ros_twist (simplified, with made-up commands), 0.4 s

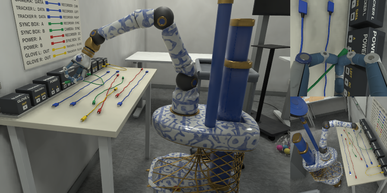R 610 184 874, 45 40 -80, 87 -39 29, 2, tips 0 -10 132, 6 3 129, -8 6 132. Base. Camera 74 1070 1156, 18 -92 -35, -98 -19 1

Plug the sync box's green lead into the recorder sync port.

twist: {linear: {x: -0.026, y: -0.106, z: 0.002}, angular: {x: 0.05, y: -0.08, z: -0.67}}
gripper: {position: 0.000}
thumb: {thumb_x: 0.000, thumb_y: 0.004, thumb_z: -0.002}
index: {index_x: -0.003, index_y: -0.001, index_z: -0.001}
middle: {middle_x: 0.003, middle_y: -0.001, middle_z: -0.001}
cmd_vel: {linear: {x: 0.000, y: 0.000}, angular: {z: 0.000}}
